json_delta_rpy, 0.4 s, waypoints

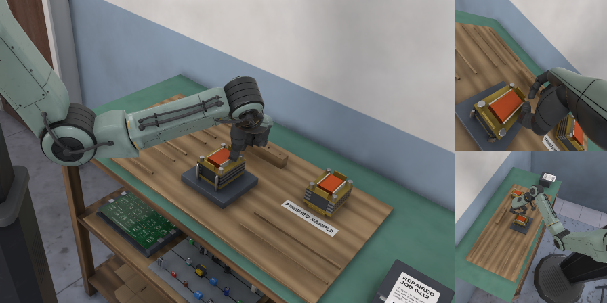R 200 -553 106, 0 0 -100, 85 -52 1, 8, tips 32 36 128, 29 73 132, 8 54 76, -14 52 67. Base. Camera -632 -324 744, 79 -18 -59, -16 -98 9

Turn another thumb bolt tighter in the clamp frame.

{"arm": {"position": {"x": -37.3, "y": 46.5, "z": 8.8}, "rotation": {"roll": 0.0, "pitch": 0.0, "yaw": -18.5}, "grip": 0.05, "thumb": {"thumb_x": -9.0, "thumb_y": 2.0, "thumb_z": 0.0}, "index": {"index_x": -3.7, "index_y": 1.0, "index_z": -1.1}, "middle": {"middle_x": 0.0, "middle_y": -0.7, "middle_z": 9.4}, "ring": {"ring_x": 0.1, "ring_y": -2.1, "ring_z": 8.7}}}
